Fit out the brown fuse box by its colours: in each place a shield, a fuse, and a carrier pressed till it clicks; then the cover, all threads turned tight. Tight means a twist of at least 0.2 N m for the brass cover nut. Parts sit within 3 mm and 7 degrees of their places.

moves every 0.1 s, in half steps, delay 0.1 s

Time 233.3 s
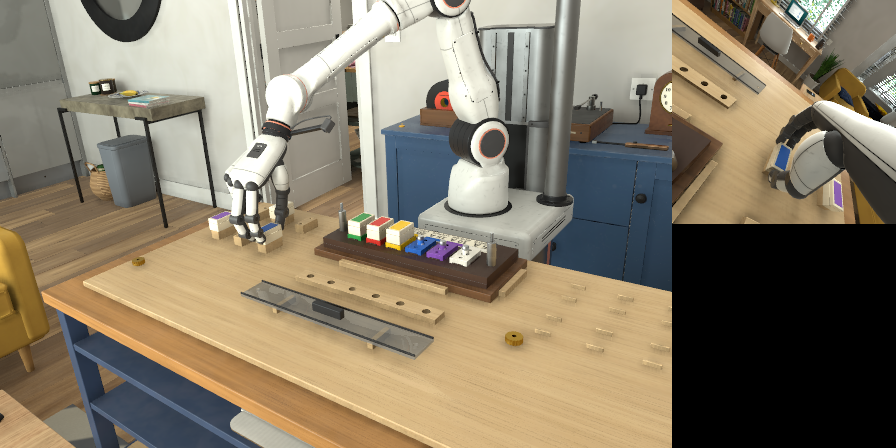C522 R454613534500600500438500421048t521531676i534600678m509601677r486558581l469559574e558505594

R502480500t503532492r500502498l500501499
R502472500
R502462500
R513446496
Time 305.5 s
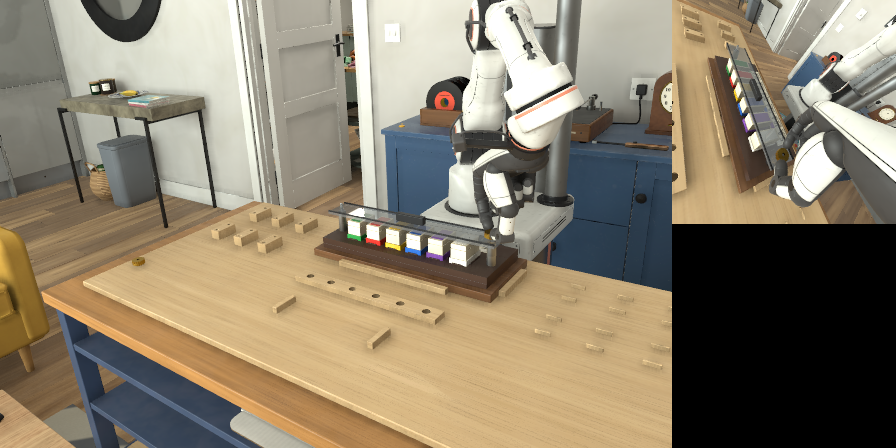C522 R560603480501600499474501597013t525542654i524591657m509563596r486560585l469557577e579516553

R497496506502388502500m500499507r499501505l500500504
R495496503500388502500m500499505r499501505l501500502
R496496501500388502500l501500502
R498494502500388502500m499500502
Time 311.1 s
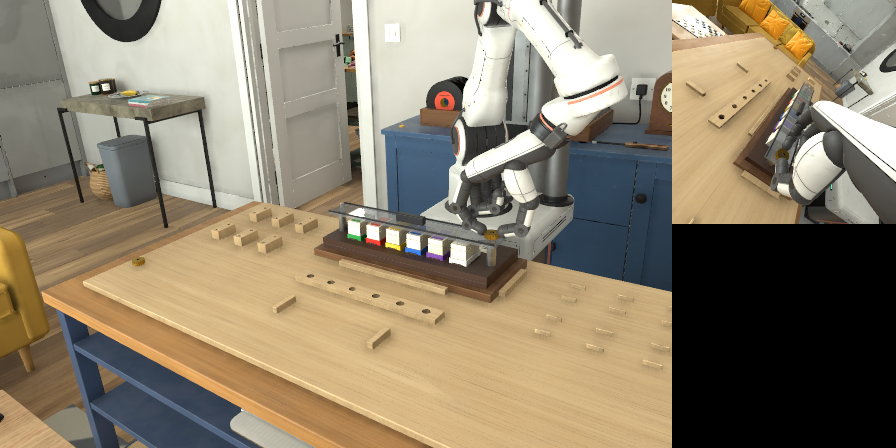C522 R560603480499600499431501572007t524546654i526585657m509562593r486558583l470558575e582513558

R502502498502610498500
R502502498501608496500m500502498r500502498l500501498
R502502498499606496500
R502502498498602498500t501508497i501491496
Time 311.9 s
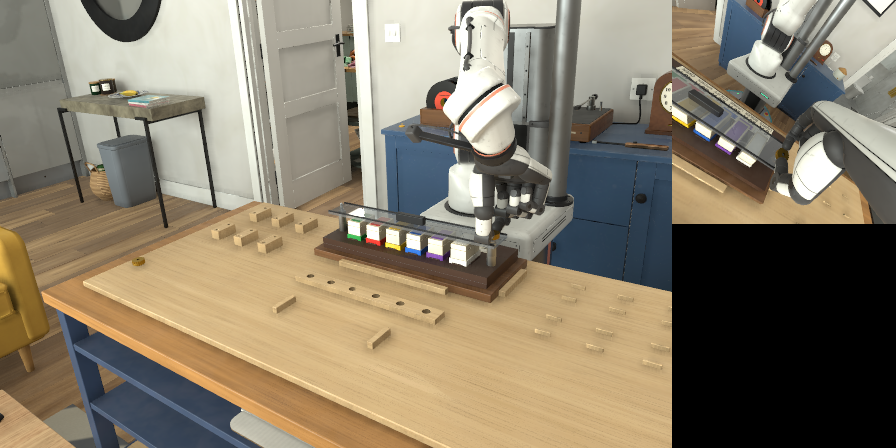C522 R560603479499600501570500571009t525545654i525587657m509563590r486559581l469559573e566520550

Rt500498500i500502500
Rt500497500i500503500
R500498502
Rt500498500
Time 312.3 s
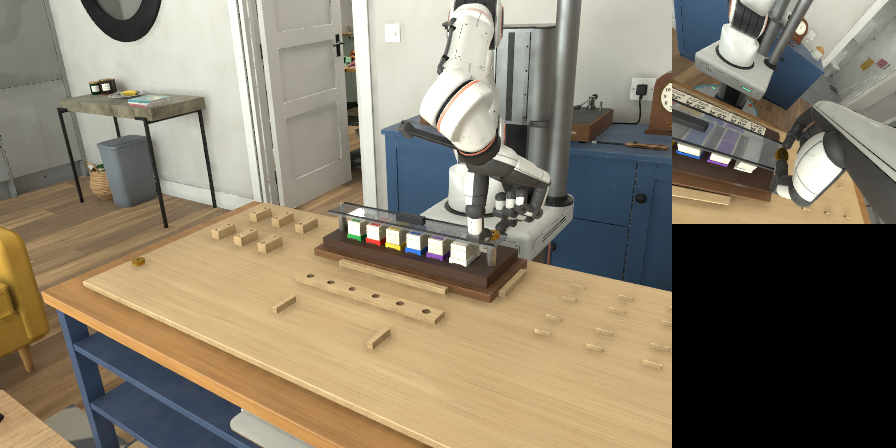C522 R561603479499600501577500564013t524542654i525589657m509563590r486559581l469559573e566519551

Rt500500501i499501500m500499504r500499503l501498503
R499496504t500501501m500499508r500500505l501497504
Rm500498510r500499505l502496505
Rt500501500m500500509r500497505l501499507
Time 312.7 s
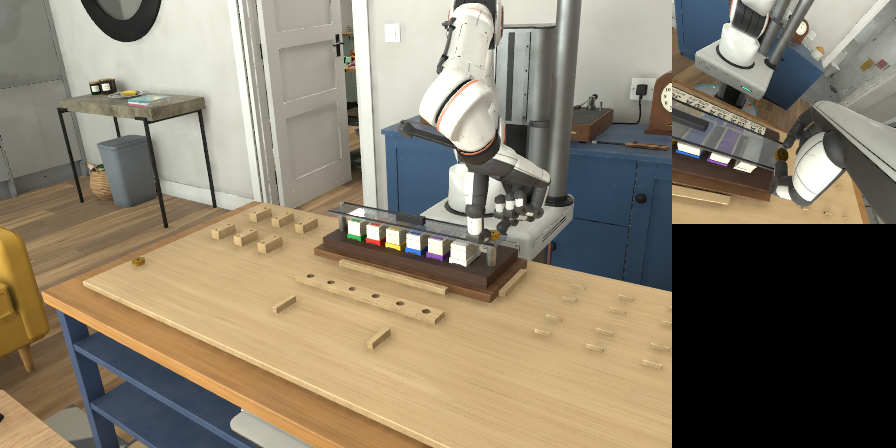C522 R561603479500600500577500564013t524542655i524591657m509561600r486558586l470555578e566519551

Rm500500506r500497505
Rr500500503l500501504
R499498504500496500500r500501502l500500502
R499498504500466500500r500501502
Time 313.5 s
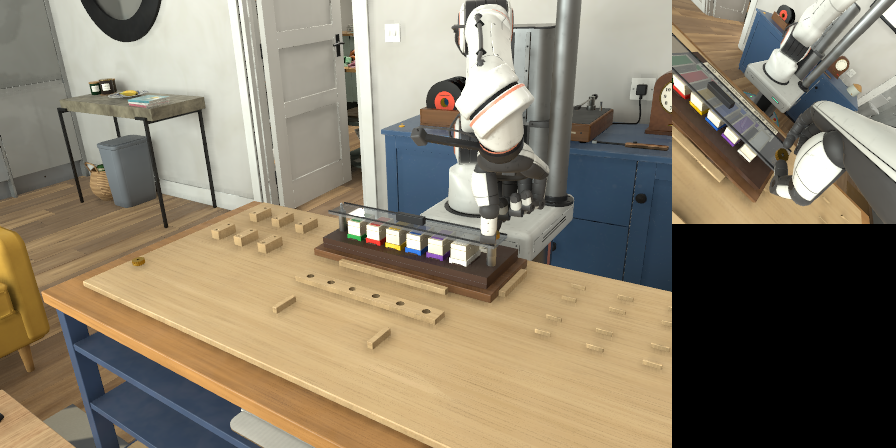C522 R560603480501600499526501597013t524542655i524591657m509561604r486557593l470556584e572521548

R501496504502396502500r500500501
R499496506502392502500m500500501
R497496506502390502500
R497496506499390504500
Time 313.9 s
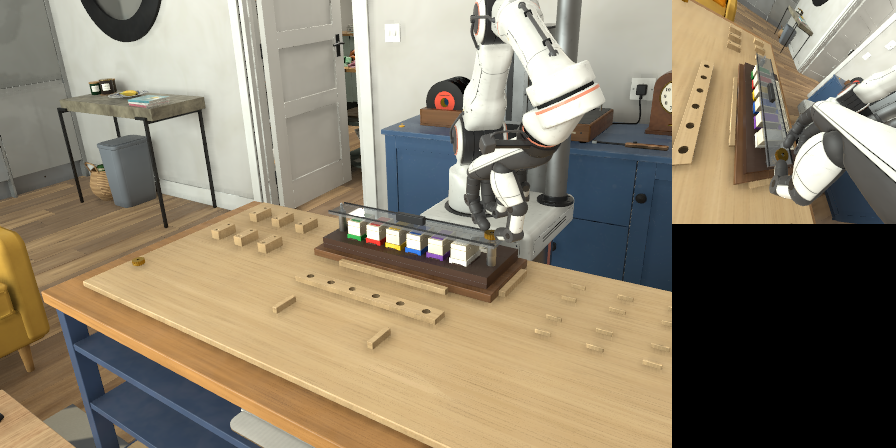C522 R560603480501600500448501586013t524542655i524591657m509561605r486557594l470556585e580515556

R497496504500390502500
R497496504500392502500
R495498503500392502500
R497498504498392502500
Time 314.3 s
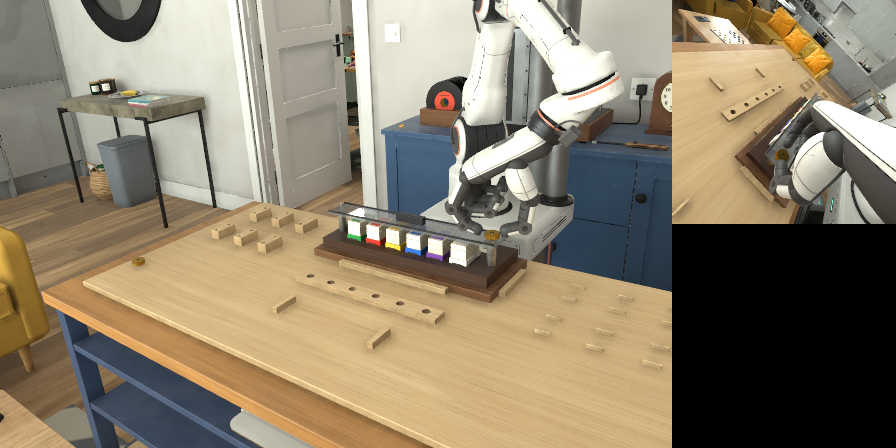C522 R559603480501600501402500520013t524542655i524591657m509561605r486557594l470556585e583505576

R498498502498394500500
R498498502498400500500t500503500i500497500
R500498502496412499500t500505500i501495500
R500498502496420499500i501495500
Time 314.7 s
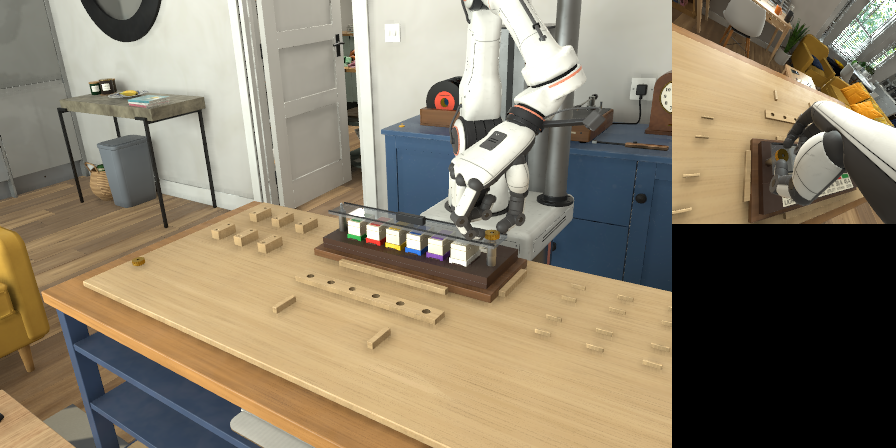C522 R559603480500600502415501448009t525544655i525588657m509561605r486557594l470556585e581501598

R498500502496440499500t500498500i501495500
R498500502496496499500t500500499i500497499
R499500504498554500500t500505497i501494496m500500497r500500497l500500497
R502500502498582502500t501510496i502491495m500499495r500500496l501500496
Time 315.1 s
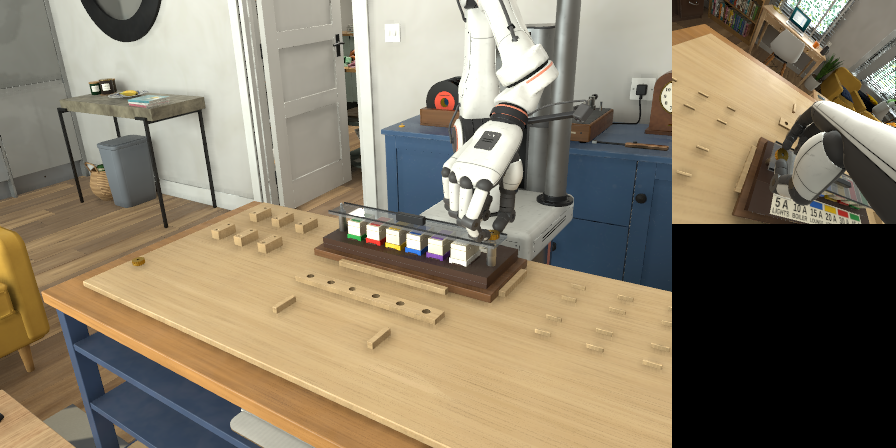C522 R559603480501600500414501449006t524545654i526585655m509561603r486557592l470556583e581501600

R502500502500594502500t501508497i501493497r500500496
R502502502500600500500i500495499m500500495r500500496l501501496
R502502500500604500500i500494498m500500495r500500496
R504502501502610500500t502509497m500500496r500501496l500501497
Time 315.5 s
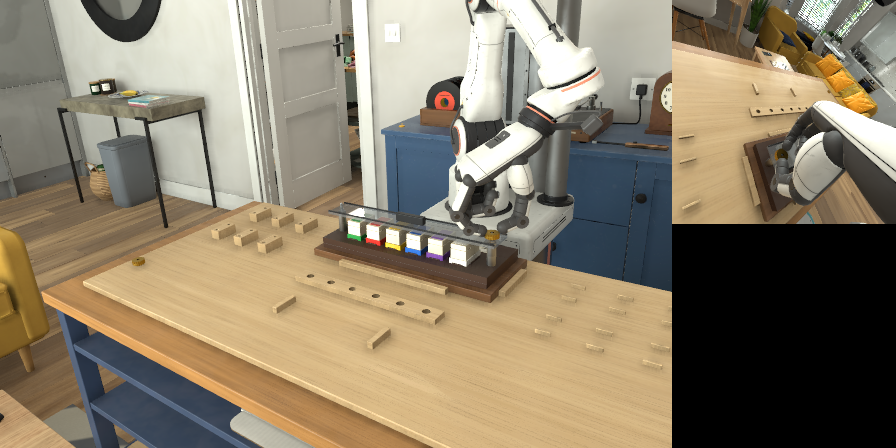C522 R559603481500600499402500522006t524545654i525584656m509561597r486557587l470557578e583504580

R504502501502612498500t502511496i501492497m500500496r500501496l500501497
R502502500502610498500
R502504500502608498500t502512496i501491496m500501497r500501497l500501497
R502504498502610498500
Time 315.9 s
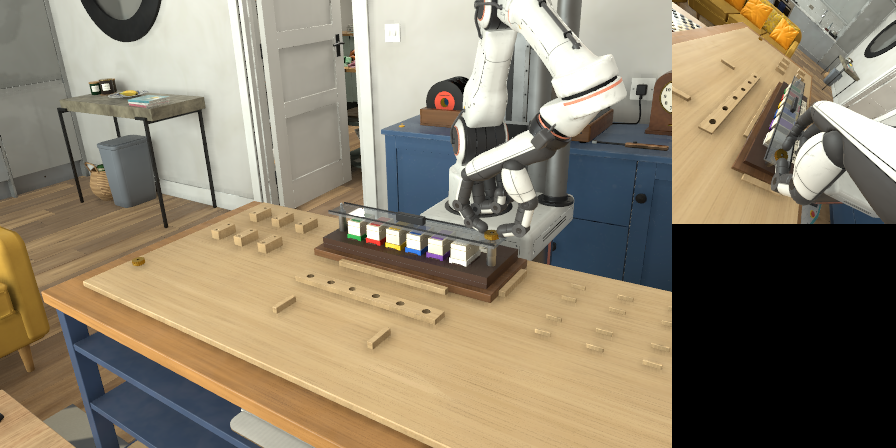C522 R560603481499600499442500581006t524546655i525584656m509561593r486558583l469558575e581513558

R502504498500612498500i502491496m500501497r499501497l500501497
R502504498500610498500
R500504500500604498500m500502498r499502498
R500504500500602498500t502509497i501493497
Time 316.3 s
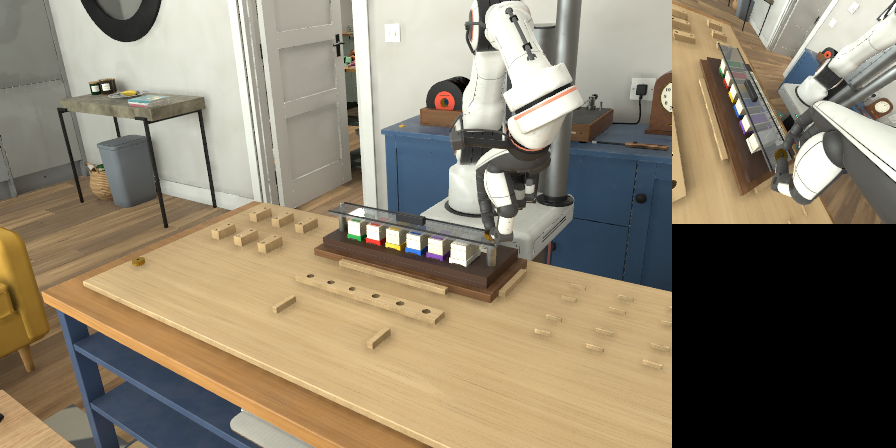C522 R560603480498600500528500596007t524546655i526585656m509563590r485560580l469559572e573521547

R500504500498598498500t501503499i500497499m500500501r500500501
R498504500499594496500t500499500i500501500r500499501l500500501
R500502502499546496500i500502500m500499501
R499502504498472498500t500498500
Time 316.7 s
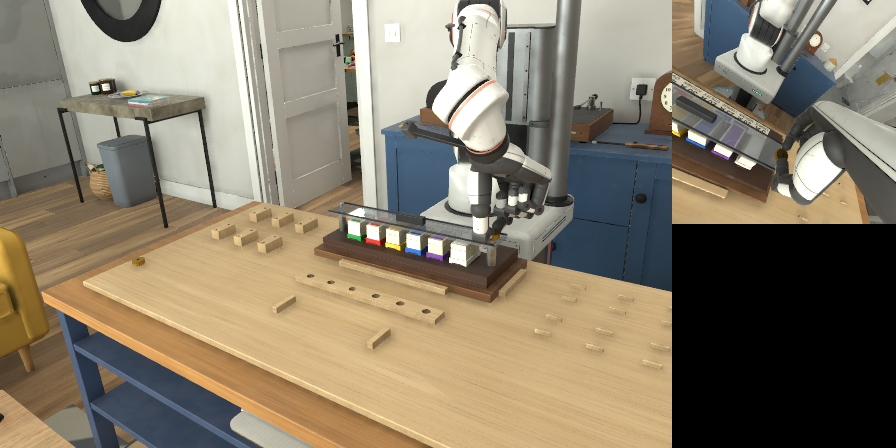C522 R560603479499600501570500571008t524545655i526586656m509563591r486559581l468559573e567520550

R501500504498424498500t500497500i499503500
R503498505500408500500t500495500i499504500
R501496506500402500500i499504500
R501496506500396502500t500499500m500499501r500499501l501499501
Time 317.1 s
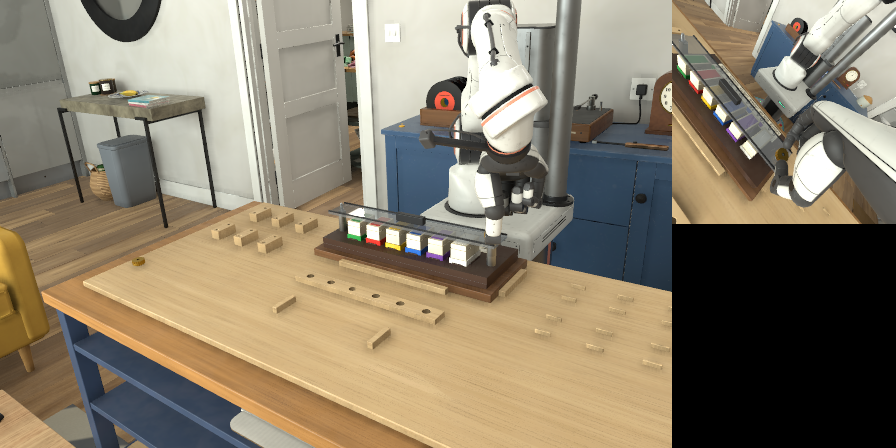C522 R560603480501600499504501600015t524540655i525591656m509562591r486559581l468559573e573520548

R497496506502392502500t500501500m500499507r501497504l501497504
R497496506502390502500m500500509r500499508l501499503
R497498506502392502500m499500509r500500506l501498508
R497496506499390504500t500501500m499500507r500500504
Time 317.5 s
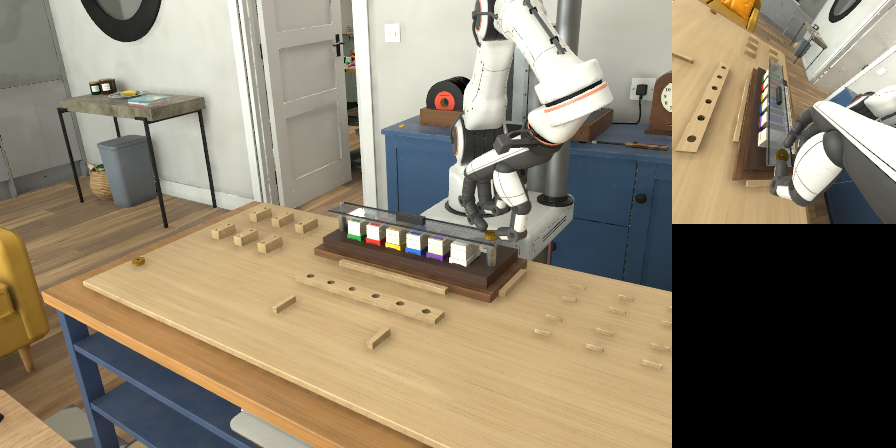C522 R560603480501600500436501577014t524541655i524591656m509562600r486557588l469556578e581513558

R497496504499390504500m500500503r500500503l501499505
R498496502500392502500m500501503r500500503l501500503
R496498501498392500500r500500503
R498498502498394500500r500500503l500500501
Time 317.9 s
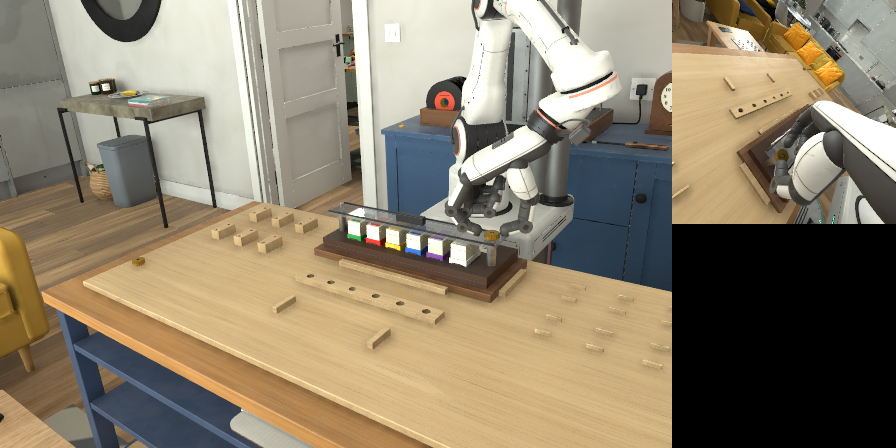C522 R559603480501600501400501506014t524542655i524592656m509562605r486557592l470555584e583504580

R497498504498398500500i500499500m500500501
R500498502496408499500t500505500i500495500
R500498502496418499500
R500498502496426499500i501495500
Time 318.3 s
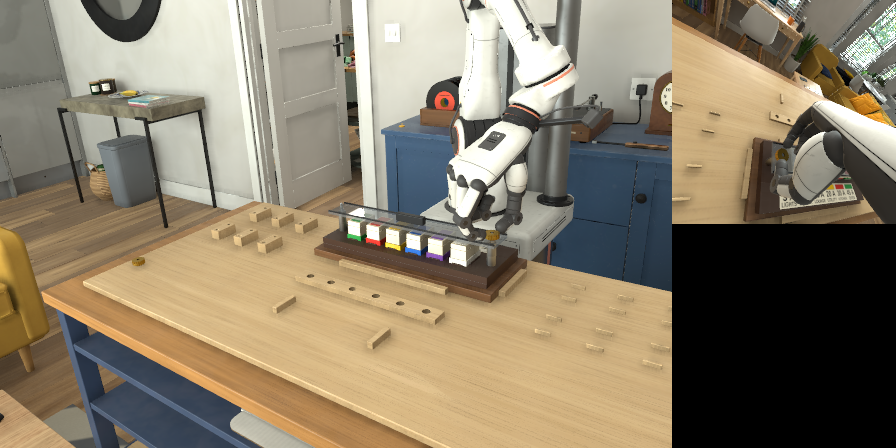C522 R559603480500600502421501439008t524545655i525588657m509562605r486557594l470555585e581501600

R498500502496478499500t500497500i500495500
R498500502496540499500t500499499i500498499
R500500500498576500500t501504498i501496497m500500497r500501497l501501498
R502500502500590502500t501509497i501492496m500499495r500500496l501501496
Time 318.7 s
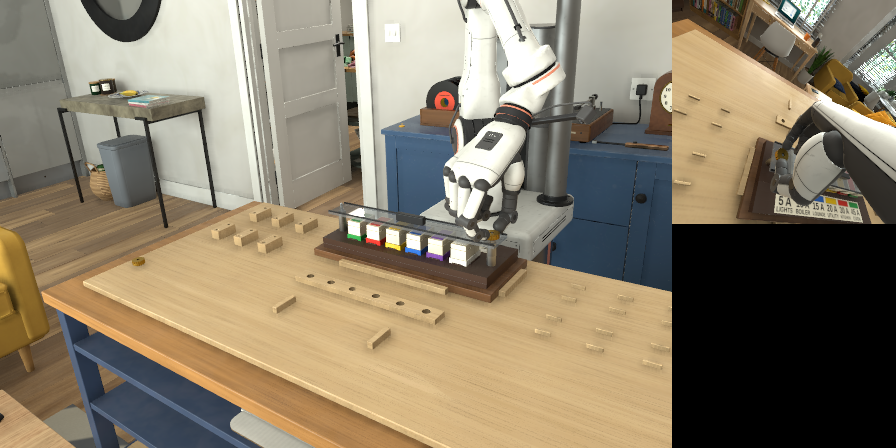C522 R559603480501600500412501452008t524545654i525586656m509562605r486557593l470556584e581501597

R504500503500598502500i501493497r500500496
R504500503500604500500t501507498i501495499m500500495r500500496l501500496
R504502503502608498500m500500495r500500496l500501497
R504502501502610498500t501507497i501494497m500500496r500501496l500501497
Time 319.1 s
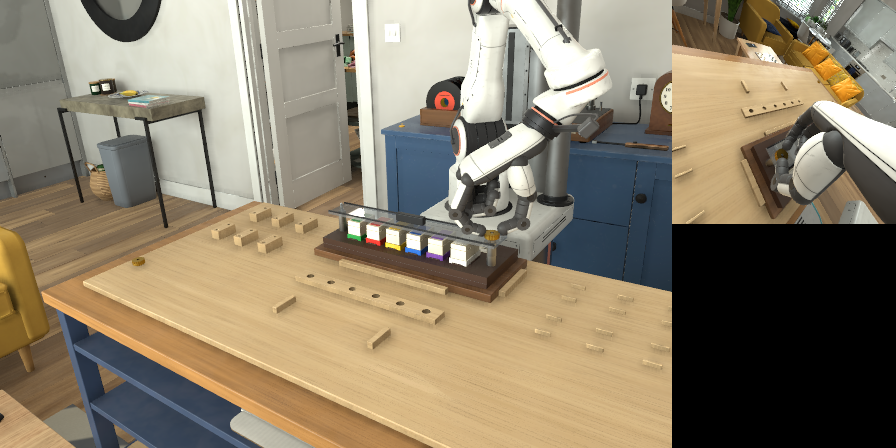C522 R559603481500600499404500527006t524546655i526585656m509561597r486557587l470557579e583505575

R504502501502610498500t501508497i501493497m500501496r499501497l500501497
R502502500502610498500
R502502498502608498500m500502498r499502498l500501498
R502504498502608498500t501509497i501492497m500501498r500502498
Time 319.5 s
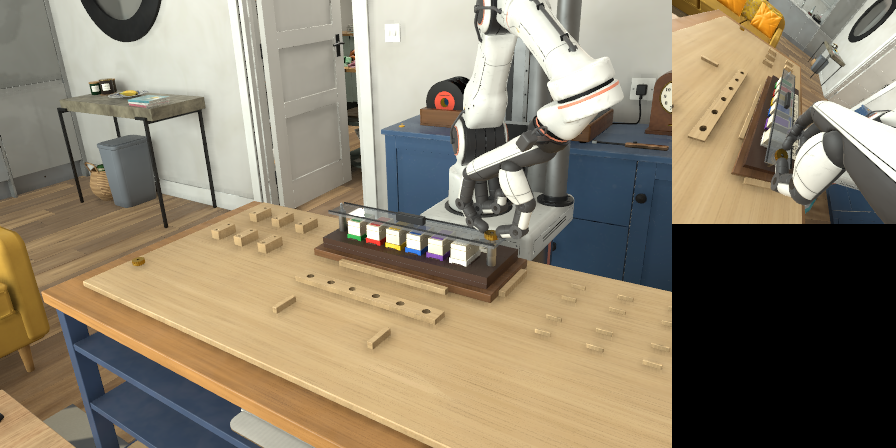C522 R560603480499600500464500593007t524546655i525585656m509563593r486559584l469558575e580515554

R502504498500608498500
R502504498500606498500t502510496i502491496m500500498r500501498l500500498
R500504498499604496500t501509496
R500504500499600496500t500504498i501496498l501500500
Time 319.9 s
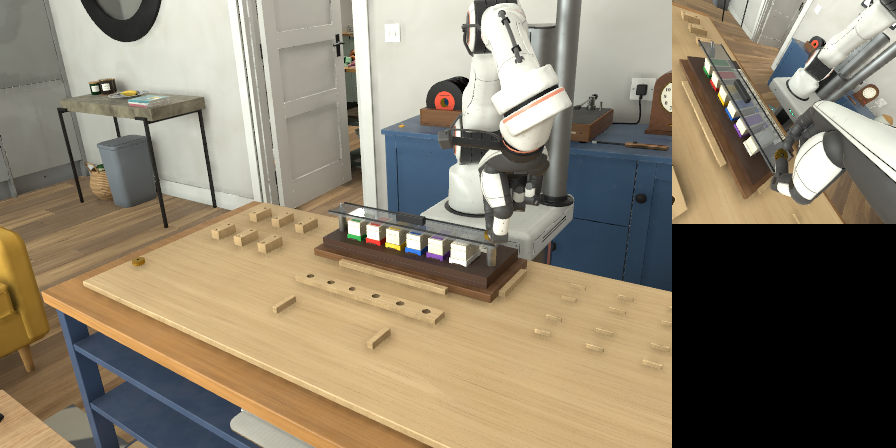C522 R561603480499600500532500595007t525546655i526585656m509563591r486560582l469558574e571521547

R498502500498594498500t499500500i499500500m500500501r500500501l500500501
R498502500498564498500t499499500i499502500
R499500504499494496500t500498501l500500501
R501500504498436498500t500497501i499503501
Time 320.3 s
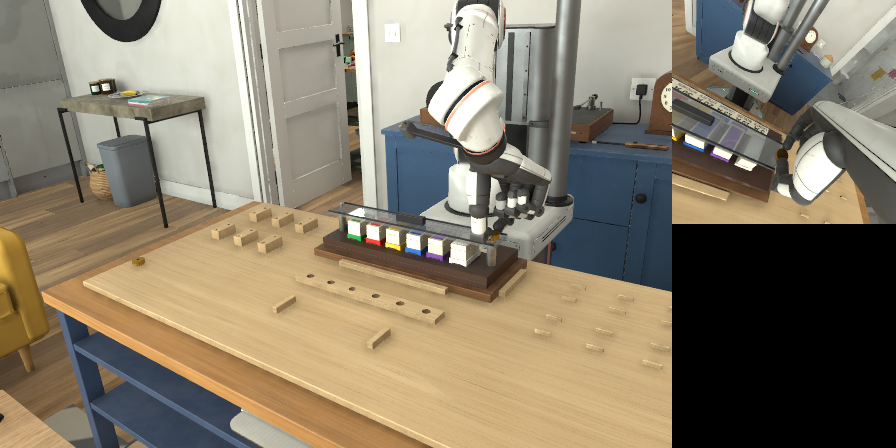C522 R560603480500600500559500580010t524544655i525587656m509563592r486560583l469558575e567520549

R503498505498410500500t500496500i499504500
R501496504500402500500t500497500
R499496506500398500500t501499500i500502500m500499506r500499503l501498503
R497498506502394502500m500499508r500501505l501498504
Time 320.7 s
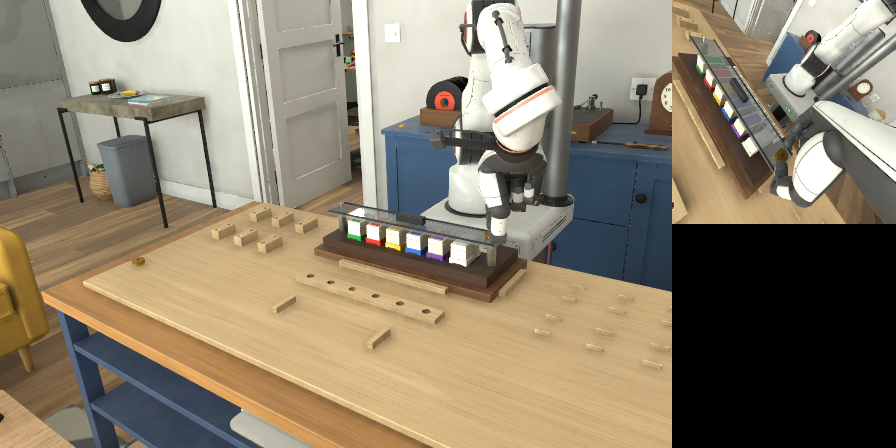C522 R560603480501600499500501600014t524541655i525590656m509563594r486559584l469558576e575519549

R497496506502390502500t500501500m500500508r500498508
R497496504502388502500m500500507r500498506l500500502
R497496506500390502500r500498505l500500502
R497496506500390502500l501500502
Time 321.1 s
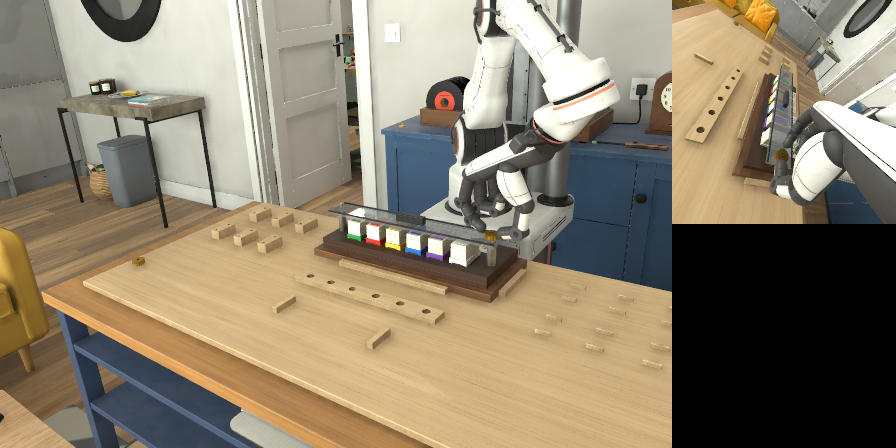C522 R560603480501600500426501567013t524542655i525591656m509562604r486557592l469556580e582511562

R495496503500392502500m500500501l501500502
R496498501500390502500m500500501r500500501l500500502
R498498502498394502500l500500503
R500498502498396500500
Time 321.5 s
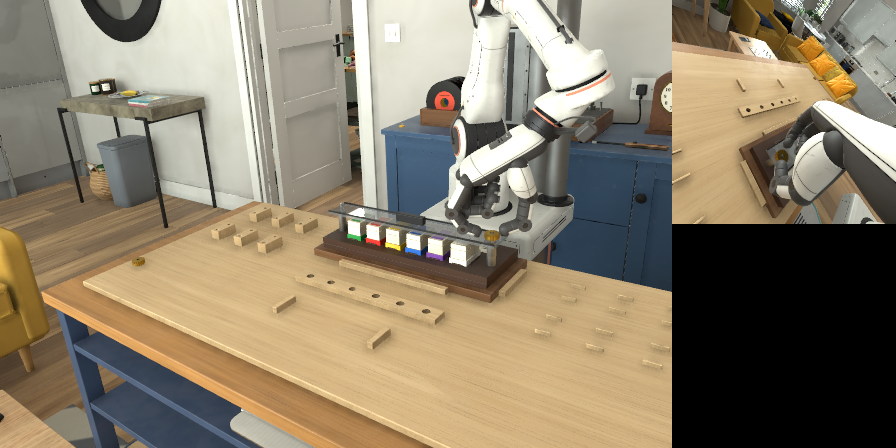C522 R559603480500600501400500492013t524542655i525591656m509562605r486557594l469556583e582503585

R500498502498404500500t500505500i500495500l501499502
R500500502496414499500
R498500502496422499500t500504500i500495500
R498498502496442499500t500500499i500499499
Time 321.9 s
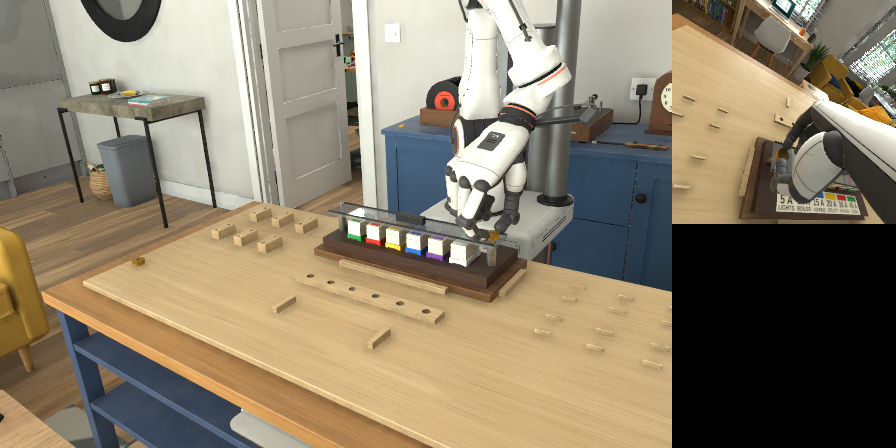C522 R559603480500600501427501432008t525545655i525588657m509562605r486557594l470555585e581501602

R498498502498472500500t500503498i501495497m500500497r500500497l500500498
Rm500499495r500500496l501500496
Ri501496499r500500496
Rm500500496r500501496l500501497
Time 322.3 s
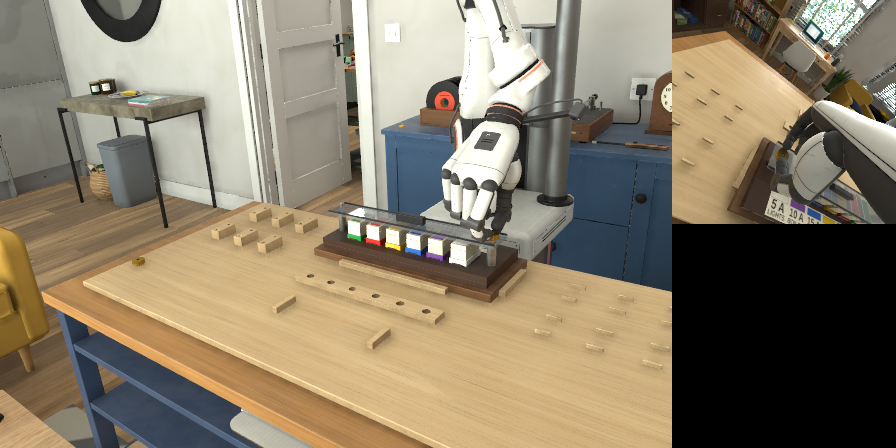C522 R559603480500600501436500423007t524545654i525586656m509561601r486557590l470555581e581501605

hold
R500502502498506500500i500497499
R500502502500534500500
R499502504500564500500
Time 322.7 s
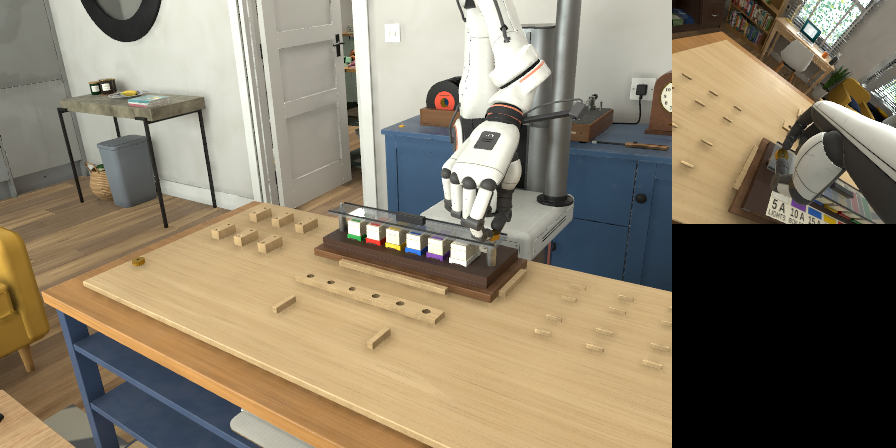C522 R559603480500600500424500436007t524545654i525586656m509562598r486558588l469556580e581501603

R500502502500582500500
R502502502500592500500
R502502502502600500500
R502502502502604500500
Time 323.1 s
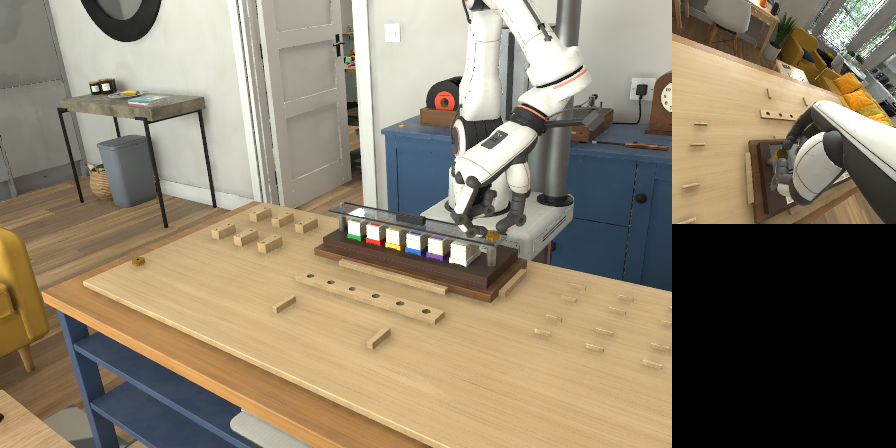C522 R559603481500600499400500491007t524545654i525585656m509562598r486558588l469556580e582503586

R504502501502608500500
R504502501502610500500
R502504500502610498500t502505499i500498500
R502504500503608496500i500497500l501500499
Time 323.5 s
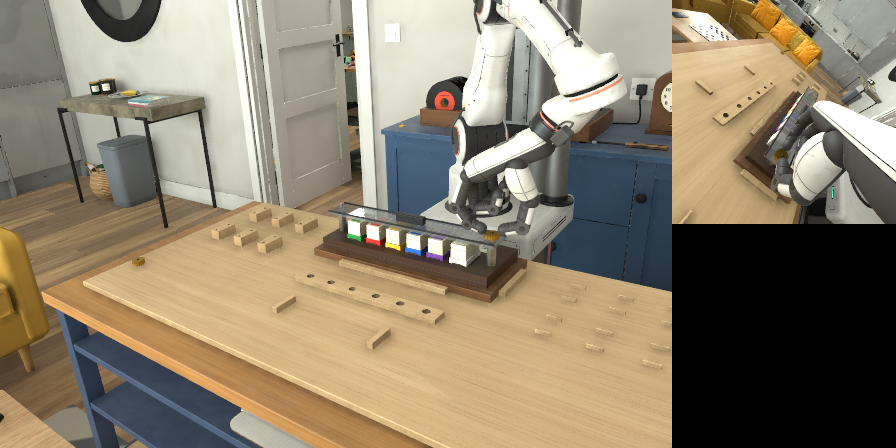C522 R560603481499600498425500567006t523546654i525585656m509562598r486558588l469556580e583510563

R502504498503610496500t502505499i500496499m500501499r499501498l501501498
R502504498502612498500t502506498i501495498m500501498
R502504498500610498500t502507498m500501497r500501498l500501498
R500504498500606498500i501494498r500501498l500500498
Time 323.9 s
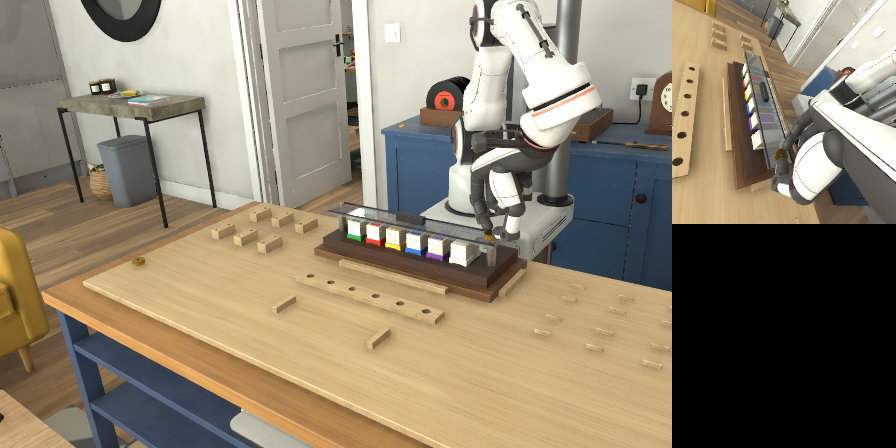C522 R560603480499600500499500600006t524546654i525585656m509563596r486559586l470558577e576519549

R500504498501600496500t502506498i501495498
R498504498499598496500t501502499i500498499m500500501r499500500l501500500
R498504500498594498500t501500500i500501500r500499501l500500501
R500502500t501499500
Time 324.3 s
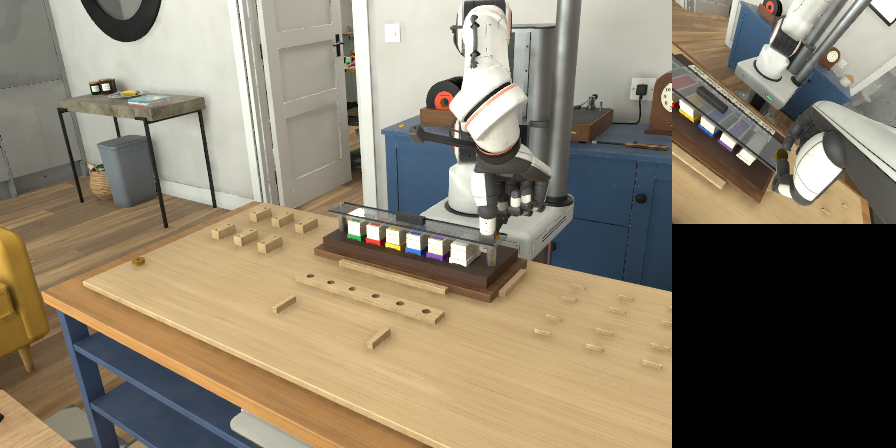C522 R561603479499600501566500575008t522545654i526585655m509563596r486559585l469558577e567520549

R499500504498480498500t502498500i500502500r500500501
R499498506498430498500t501497500i499503500
R501498504498408498500t501497500i499503500
R501498504500402500500t500499500i499503500m500499502r500500502l501500502
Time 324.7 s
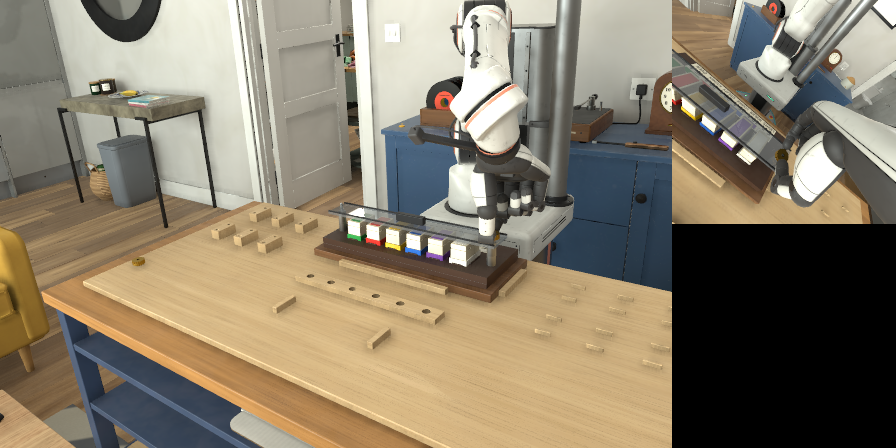C522 R560603480501600499525501597013t524542654i525589656m509563596r486559586l469557577e571521548

R499496506502398502500t501500501i500502501m500499506r500498504l501498504
R497496506502392502500m500499507r500498504l501498504
R497496504502388502500i500501500m499500506r500499504l501499504
R497496504500388502500r500500503
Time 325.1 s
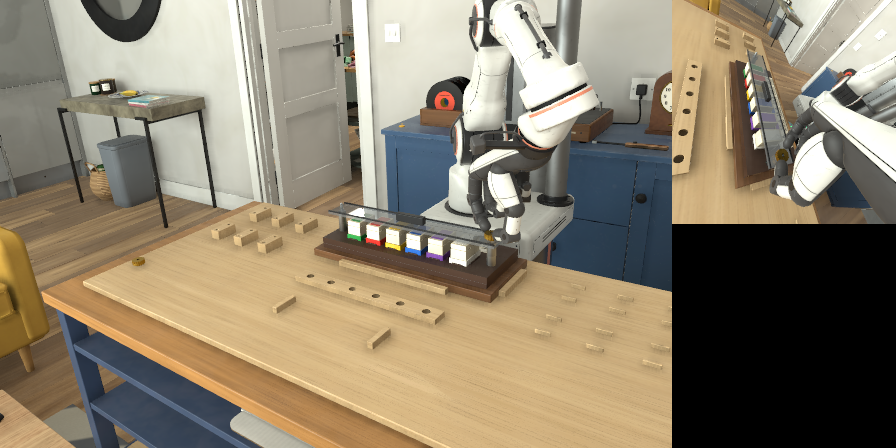C522 R560603480501600500446500584013t524542655i525591656m509561604r486557591l470555583e580515554

R497496504500390502500r500500503l500500502
R497496504500390502500m500500501
R497496504500390502500
R498496502500390502500l501500501
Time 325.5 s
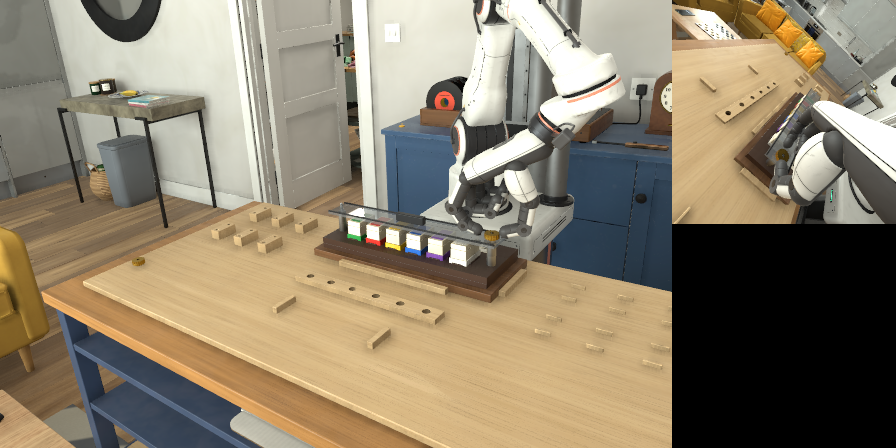C522 R559603481501600501402500518013t524542655i525591656m509561605r486557593l469555584e583506574

R498496502498392502500
R498496502498398500500
R498496500498408500500
R498496500496416499500
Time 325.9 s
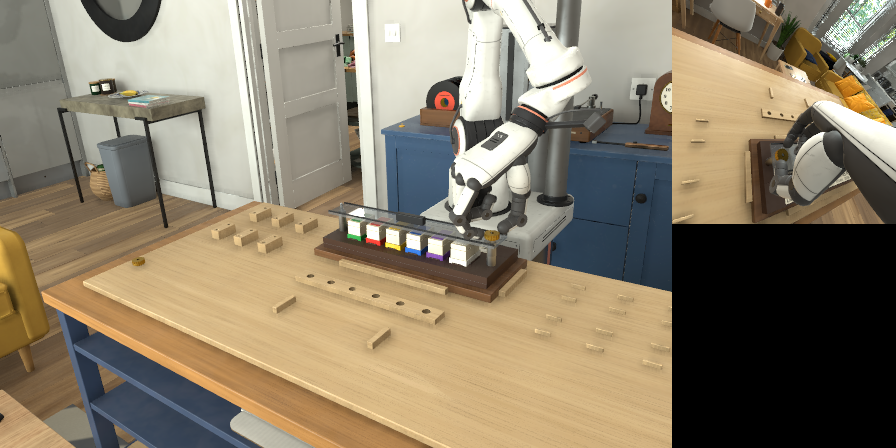C522 R559603480500600502415501447013t524542655i525591656m509561605r486557594l470555585e581502596

R498496500496424499500
R498496502496446499500
hold
R500496500
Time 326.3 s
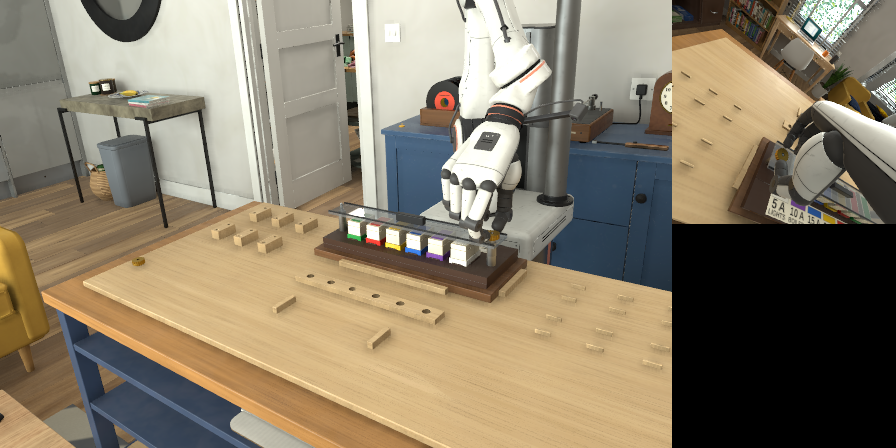C522 R559603480500600501436500423013t524542655i525591656m509561605r486557594l470555585e581501605

R500498500498500500500
R498498502
hold
hold
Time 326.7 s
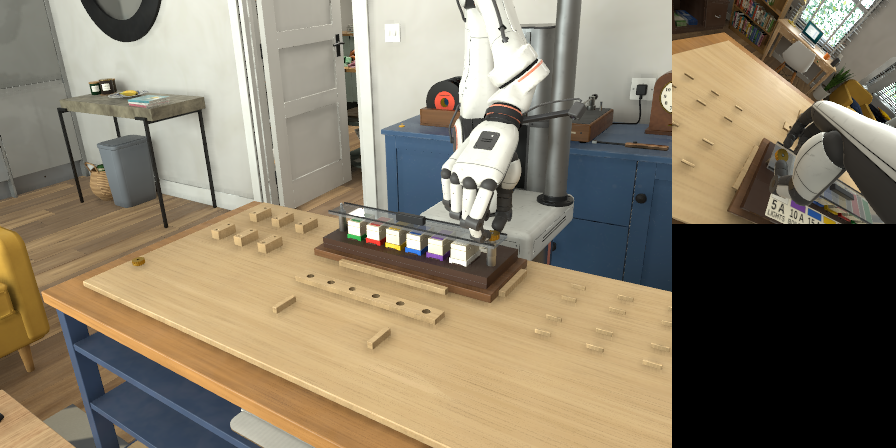C522 R558603480500600500436500423013t524542655i525591656m509561605r486557594l470555585e581501605

hold
hold
R500500500
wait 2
R500502502
R500504500t500503500i500498501
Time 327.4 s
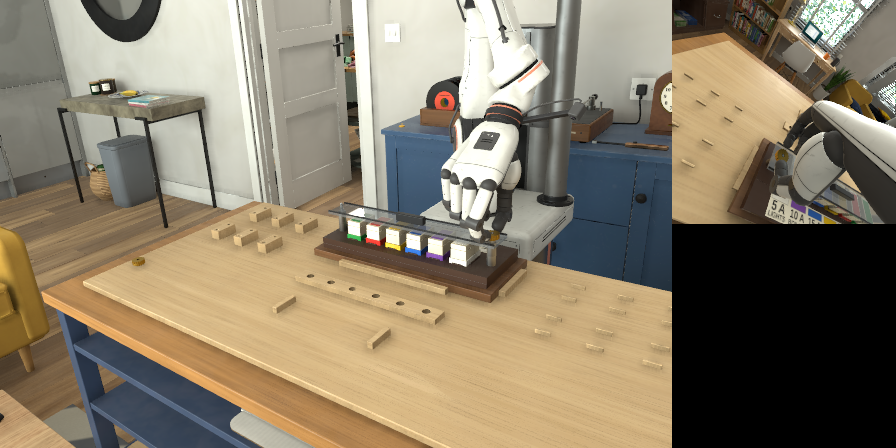C522 R559603480500600500436500423013t524542655i525591656m509561605r486557594l470555585e581501605

R500504500t500505500i500496501
Rt500500499i500495500
Rt500499500i500494500
Ri501494500
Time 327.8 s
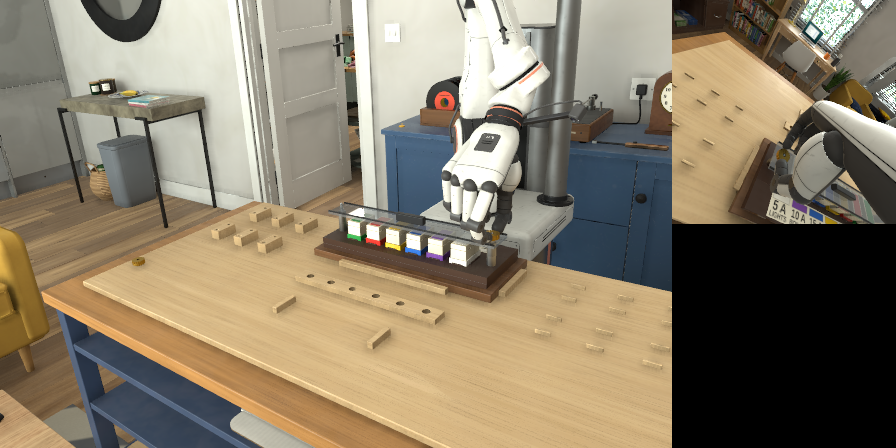C522 R559604480500600500436500423010t524543655i525588657m509561605r486557594l470555585e581501605

Rt501504499i501496498l500500499
Rt502513495i502490494m500500497r500501497l500501497
Rt502521491i503483489m500500495r500500496l501500496
R500500502500506500500t502520491i503483490r500500496l501501496
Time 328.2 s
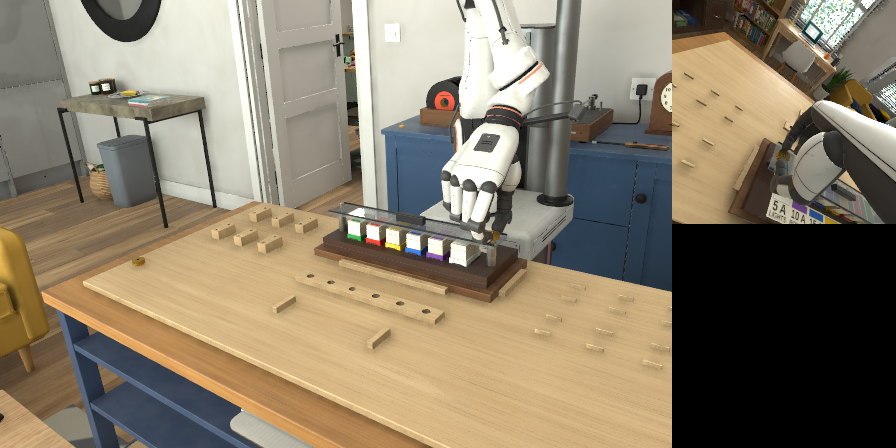C522 R559604480500600500436500423008t525544654i525585656m509561603r486557592l470556583e581501605

R500498502500534500500t502515494i503487494m500500495r500500496l501501496
R499498504500564500500t502517493i503486493m500500496r500500496l501501496
R500498502500582500500t503520491i503483491m500500496r500501496
R502500502500592502500t505520490i503482490m500500496r500501496l500501497
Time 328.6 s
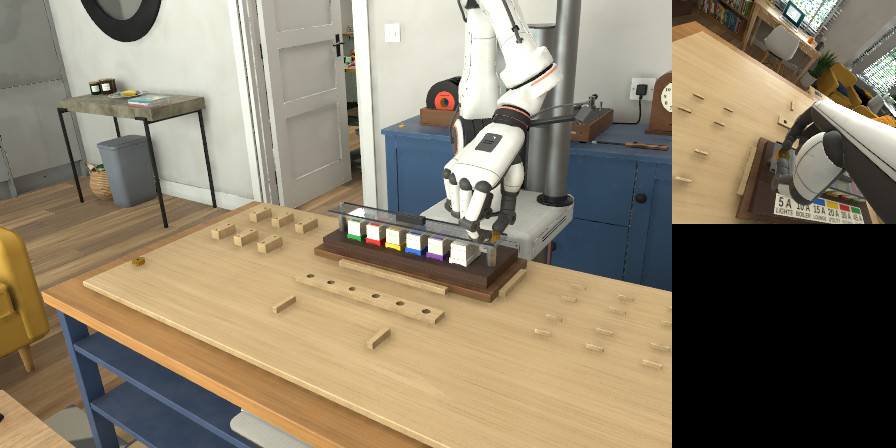C522 R559604480501600500414500448006t522545654i526584656m509561597r486557586l470557578e581502596

R502500502502600502500t507523489i503480489m500500496r500501496l500501497
R504500503502606500500m500500496r499501496l500501497
R503500505502608498500m500501497l500501497
R503500505502608498500i504479489m500501497r499502498
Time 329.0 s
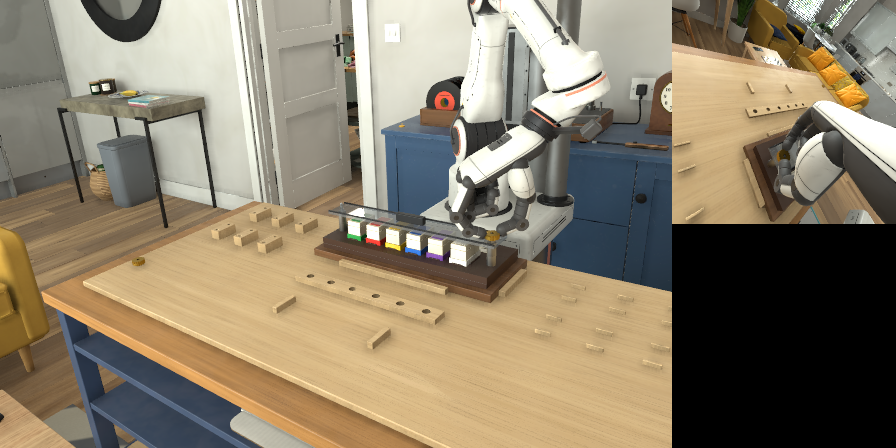C522 R559603480499600499402500520006t518546654i525585657m509562592r486558581l470558574e583506574

R505500505502594498500
R507502507502552498500t513523489m500502499r500502499
hold
hold
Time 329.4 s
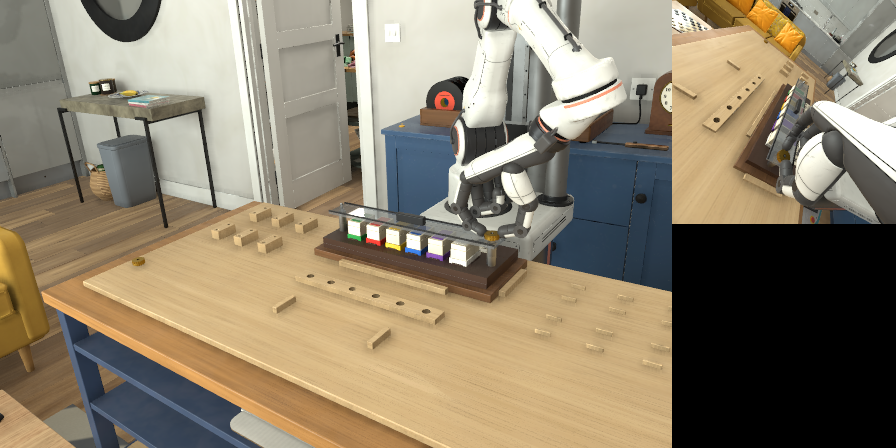C522 R559603480500600500425500566007t518546655i525584657m509564589r486560580l469559572e583511562

hold
R500500500500502500500t507514494i502487494
Rt501502499i500497499
R500498500t500499500i500501500
R500496500500498500500t500498500i500502500
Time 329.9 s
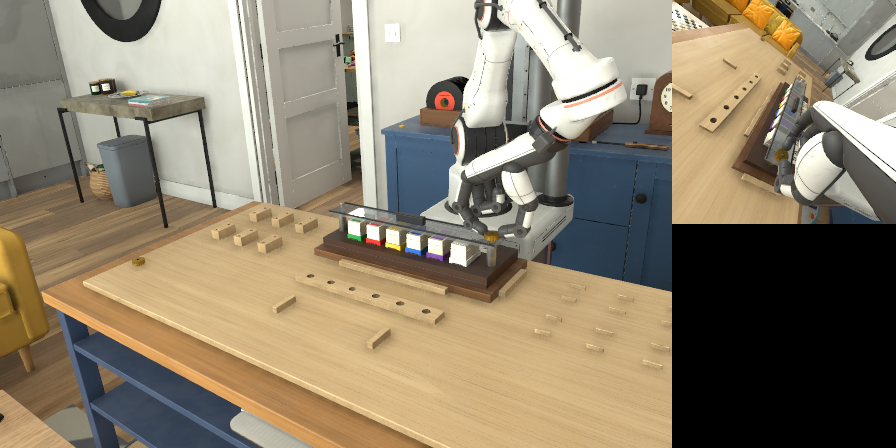C522 R560603481500600500425500567007t519546655i525585656m509564589r486560580l469559572e583511562

R500494500500484498500t500497500i500502500
R500488502500468498500t500496500i500502500
R500480502500462500500t501493500i499507500m500499505r500499502l500499502
R499474504500462502500t503493500i499509500m500498510r500495505l500498505
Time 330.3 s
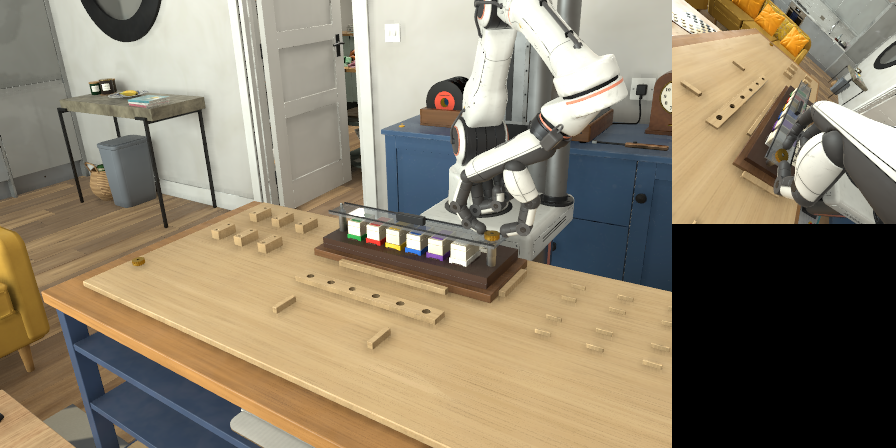C522 R560602480501600500416500554013t519542655i525588657m509564589r486560580l469559572e583509567

R500470502500462500500t504496500m500497511r500498508l501496506
R500468502498464500500m500500508r500499506l501498507
R500480502498478500500t502500500m500500506r500500504l501500505
R499492504r500500503l500501504
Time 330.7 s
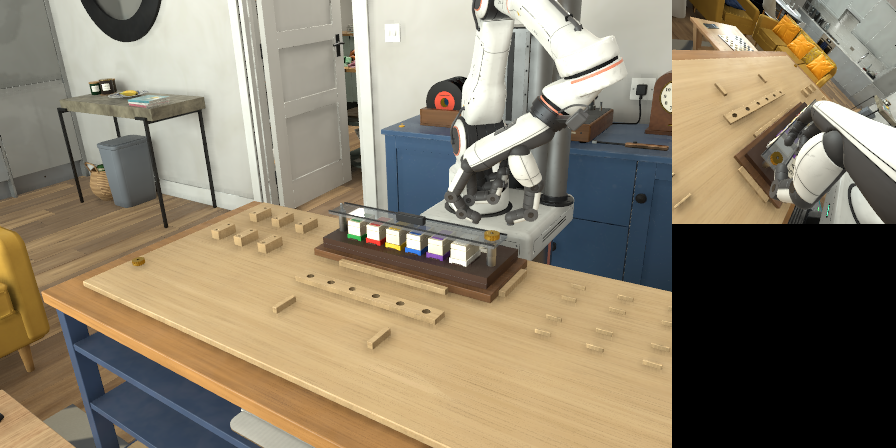C522 R560596480500600500404500529021t523537655i524596657m509562602r486557588l469555580e583505575

Rr500500503l501500503
Rm500500501r500500503
R495498503500500500500r500500503l501500502
R483498506500498500500l500500501
